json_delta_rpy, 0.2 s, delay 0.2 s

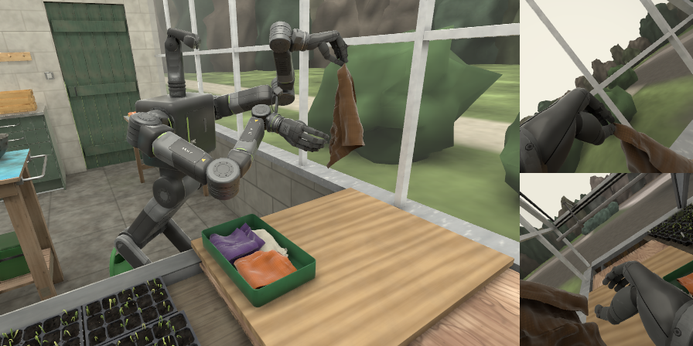R 561 -9 1123, 86 39 -33, 42 -91 1, 42, tips 15 18 124, 21 75 125, 4 76 125, -12 76 122, -28 78 109. L 602 113 1351, 59 31 -74, -66 -35 -67, 0, tips 15 -34 124, 22 -48 125, 4 -46 125, -12 -47 122, -28 -49 109. Base. Camera 747 -994 1379, -36 86 -36, 93 37 -4

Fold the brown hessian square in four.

{"right": {"position": {"x": 6.4, "y": 6.1, "z": -4.8}, "rotation": {"roll": -0.1, "pitch": -0.4, "yaw": -1.8}}, "left": {"position": {"x": -1.4, "y": 0.2, "z": 0.6}, "rotation": {"roll": -0.1, "pitch": 0.0, "yaw": 2.1}}}
